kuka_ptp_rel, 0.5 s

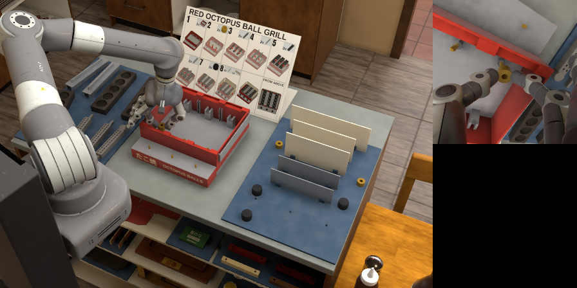R joints -70 76 -72 112 58 90 170, 516 176 934, -8 10 -99, -57 81 13, 17, tips 0 -21 175, 30 99 175, 0 19 177, -30 99 175. Torso joints 884. Base. Camera -349 -769 2146, 53 45 -72, 63 -77 -1

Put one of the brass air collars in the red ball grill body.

PTP_REL {A1 3.53, A2 0.45, A3 2.61, A4 -2.46, A5 -0.67, A6 1.45, A7 -1.19}
GRIP(2.0)
